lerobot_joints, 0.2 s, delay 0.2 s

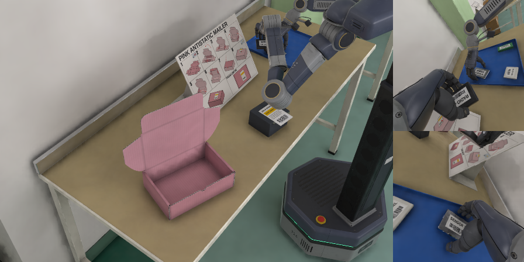R joints 13 59 -75 53 89 -58 -59, 546 29 19, 0 3 -100, 9 100 3, 80, tips 15 -1 124, 21 94 125, 4 94 125, -12 95 122, -28 96 107. L joints 79 50 -81 119 61 -66 -6, 449 193 174, 17 -12 -98, -80 56 -20, 50, tips 15 -8 124, 21 -73 125, 4 -73 125, -12 -73 122, -28 -69 109. Torso joints 596. Base. Camera -783 1371 1241, 60 -40 -69, -54 -84 1
{"right_j1.pos": 13.3, "right_j2.pos": 58.6, "right_j3.pos": -74.9, "right_j4.pos": 52.6, "right_j5.pos": 89.1, "right_j6.pos": -58.3, "right_j7.pos": -59.0, "right_grip.pos": 83, "right_thumb_x.pos": 15.1, "right_thumb_y.pos": -0.7, "right_thumb_z.pos": 124.3, "right_index_x.pos": 20.7, "right_index_y.pos": 94.1, "right_index_z.pos": 125.2, "right_middle_x.pos": 3.9, "right_middle_y.pos": 94.3, "right_middle_z.pos": 125.4, "right_ring_x.pos": -12.4, "right_ring_y.pos": 94.7, "right_ring_z.pos": 122.0, "right_little_x.pos": -27.7, "right_little_y.pos": 95.8, "right_little_z.pos": 106.7, "left_j1.pos": 79.5, "left_j2.pos": 49.6, "left_j3.pos": -81.2, "left_j4.pos": 119.0, "left_j5.pos": 61.2, "left_j6.pos": -65.9, "left_j7.pos": -6.3, "left_grip.pos": 52, "left_thumb_x.pos": 15.2, "left_thumb_y.pos": -8.2, "left_thumb_z.pos": 124.4, "left_index_x.pos": 20.9, "left_index_y.pos": -73.1, "left_index_z.pos": 125.3, "left_middle_x.pos": 4.3, "left_middle_y.pos": -72.9, "left_middle_z.pos": 125.5, "left_ring_x.pos": -12.1, "left_ring_y.pos": -72.8, "left_ring_z.pos": 121.5, "left_little_x.pos": -28.0, "left_little_y.pos": -69.3, "left_little_z.pos": 109.3, "t1.pos": 595.5, "forward.pos": 0.0, "left.pos": 0.0, "turn_left.pos": 0.0}

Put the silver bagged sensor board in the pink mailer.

{"right_j1.pos": 13.2, "right_j2.pos": 58.4, "right_j3.pos": -74.9, "right_j4.pos": 52.4, "right_j5.pos": 89.0, "right_j6.pos": -58.1, "right_j7.pos": -59.2, "right_grip.pos": 76, "right_thumb_x.pos": 14.7, "right_thumb_y.pos": 4.9, "right_thumb_z.pos": 124.2, "right_index_x.pos": 20.6, "right_index_y.pos": 88.1, "right_index_z.pos": 125.1, "right_middle_x.pos": 3.9, "right_middle_y.pos": 89.3, "right_middle_z.pos": 125.4, "right_ring_x.pos": -12.4, "right_ring_y.pos": 90.8, "right_ring_z.pos": 122.0, "right_little_x.pos": -27.7, "right_little_y.pos": 91.8, "right_little_z.pos": 108.7, "left_j1.pos": 79.4, "left_j2.pos": 49.6, "left_j3.pos": -81.2, "left_j4.pos": 118.9, "left_j5.pos": 61.3, "left_j6.pos": -65.9, "left_j7.pos": -6.3, "left_grip.pos": 37, "left_thumb_x.pos": 15.0, "left_thumb_y.pos": -28.6, "left_thumb_z.pos": 122.4, "left_index_x.pos": 20.3, "left_index_y.pos": -63.3, "left_index_z.pos": 123.5, "left_middle_x.pos": 4.6, "left_middle_y.pos": -66.1, "left_middle_z.pos": 123.6, "left_ring_x.pos": -12.5, "left_ring_y.pos": -70.6, "left_ring_z.pos": 120.9, "left_little_x.pos": -27.9, "left_little_y.pos": -69.2, "left_little_z.pos": 109.3, "t1.pos": 595.5, "forward.pos": -0.1, "left.pos": 0.1, "turn_left.pos": 0.0}
